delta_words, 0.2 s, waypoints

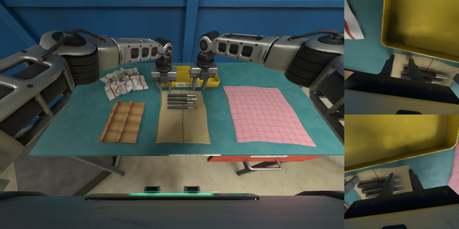R 135 398 451, 0 100 0, 100 0 1, 38. L -36 420 454, 0 100 0, 100 0 0, 38. Base. Head 0 55. Camera 1300, 0 82 57, 100 0 0

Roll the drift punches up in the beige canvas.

R left 1 down 25 away 1 tipleft 1 L right 1 down 3 B500500500 E500497
